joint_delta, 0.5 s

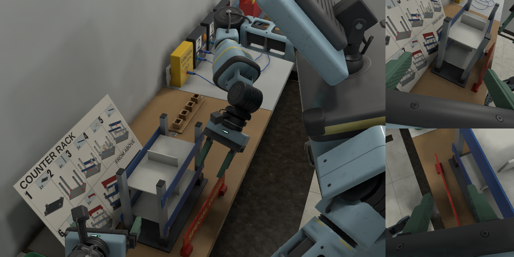R joints 113 31 -103 138 -133 59 55, 357 8 202, 37 52 -77, 89 -44 13, 54. L joints 63 32 -6 76 -80 101 -63, 551 266 265, 5 -91 -40, -100 -5 -1, 110. Torso joints 466. Base. Camera 294 826 986, 10 -78 -62, -99 -13 -1

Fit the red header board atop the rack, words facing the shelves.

R389509414454340409434500 L499500500499500500499500 B500500500
